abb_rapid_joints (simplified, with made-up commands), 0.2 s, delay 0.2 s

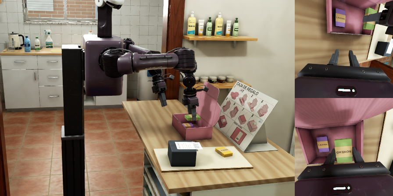R joints 97 17 -109 88 -71 -2 -19, 527 -44 985, 16 0 -99, 0 -100 0, 49. L joints 84 59 -92 128 -59 -7 -25, 404 91 1017, 17 -42 -89, -4 -91 42, 31. Torso joints 813. Base. Camera -118 -1623 1583, 23 93 -29, 97 -23 4
T_ROB_R: MoveAbsJ [97.2,17.0,-108.6,88.3,-70.5,-1.7,-18.8], v10, fine, tool0;
T_ROB_R: g_MoveTo 49.4;
T_ROB_L: MoveAbsJ [83.5,59.0,-92.1,128.2,-58.8,-7.3,-24.5], v10, fine, tool0;
T_ROB_L: g_MoveTo 31.1;
Set_torso [812.6];
Set_base [0.0,0.0,0.0];

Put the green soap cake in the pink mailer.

T_ROB_R: MoveAbsJ [95.4,10.5,-108.1,83.1,-70.7,-1.6,-17.5], v150, fine, tool0;
T_ROB_R: g_MoveTo 45.4;
T_ROB_L: MoveAbsJ [83.6,58.8,-92.1,128.2,-58.8,-7.4,-24.3], v10, fine, tool0;
Set_base [-0.1,0.1,0.0];
